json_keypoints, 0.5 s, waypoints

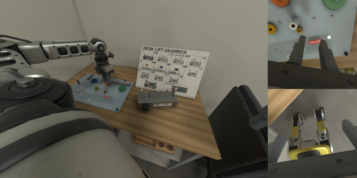R 300 -99 324, 0 0 -100, 0 -100 0, 110. L 297 497 119, 0 0 -100, 13 -99 0, 28. Base. Head 45 43. Camera 98 59 467, 52 52 -68, 71 -71 0
{"right": {"points": [299.6, -99.7, 444.2, 299.7, -34.4, 324.4, 299.6, -164.4, 324.1]}, "left": {"points": [296.6, 497.1, 239.4, 299.7, 473.0, 119.5, 293.4, 520.2, 119.3]}, "base": [0.0, 0.0, 0.000], "head": [0.786, 0.749]}

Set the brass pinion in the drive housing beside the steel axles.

{"right": {"points": [299.7, -99.8, 443.7, 299.8, -34.6, 323.8, 299.6, -164.6, 323.6]}, "left": {"points": [275.2, 529.7, 204.7, 280.2, 506.0, 84.8, 269.6, 552.4, 84.6]}, "head": [0.784, 0.749]}
